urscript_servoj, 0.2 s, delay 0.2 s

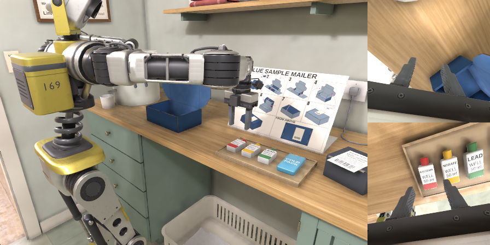R joints 92 69 -98 95 -90 84 -152, 441 -384 972, 0 0 -100, -2 -100 0, 56. L joints 107 56 -109 107 -90 77 -91, 463 254 1021, 17 0 -99, 62 -78 11, 50. Torso joints 458. Base. Camera -281 -837 1304, 65 67 -36, 71 -70 -2
servoj([1.6071, 1.2005, -1.7164, 1.6620, -1.5722, 1.4604, -2.6601]) # right
rq_move(124) # right
servoj([1.8674, 0.9785, -1.8941, 1.8729, -1.5662, 1.3397, -1.5823]) # left
rq_move(139) # left
set_torso([0.458])
set_base([0.000, 0.000, 0.0000])

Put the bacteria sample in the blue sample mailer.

servoj([1.5783, 1.1973, -1.7370, 1.6624, -1.5868, 1.4144, -2.6547]) # right
servoj([1.8677, 0.9772, -1.8937, 1.8725, -1.5656, 1.3400, -1.5814]) # left
set_base([0.000, 0.000, 0.0001])
